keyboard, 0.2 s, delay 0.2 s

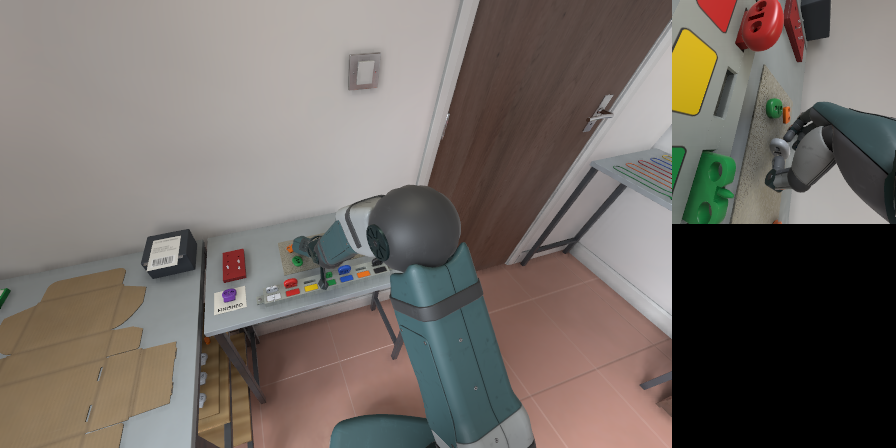R -70 666 575, 25 77 58, -92 0 40, 16, tips 17 24 107, 18 66 107, 6 43 74. Base. Head 7 44. Camera 683, 0 69 72, 100 0 0

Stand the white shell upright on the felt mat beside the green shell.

> x5 thumb 0 2 -1 index 0 -2 -1 middle 0 0 -2
